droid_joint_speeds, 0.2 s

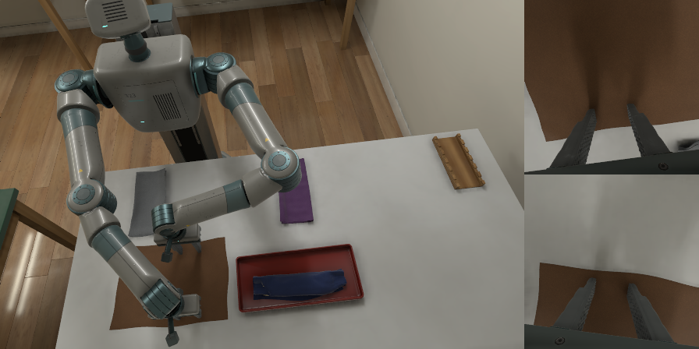R joints 87 -9 -91 32 -91 87 -138, 767 61 874, 0 0 -100, -2 -100 0, 52. L joints 92 24 -98 105 89 -83 80, 563 63 873, 0 0 -100, -2 -100 0, 52. Torso joints 657. Base. Camera 938 328 1934, -51 1 -86, 11 99 -6

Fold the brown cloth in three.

[-0.01, -0.03, 0.00, -0.06, 0.00, -0.01, -0.04, 0.59, 0.00, 0.00, 0.00, -0.01, 0.00, 0.00, -0.01, 0.60, -0.001, 0.000, 0.000, 0.00]
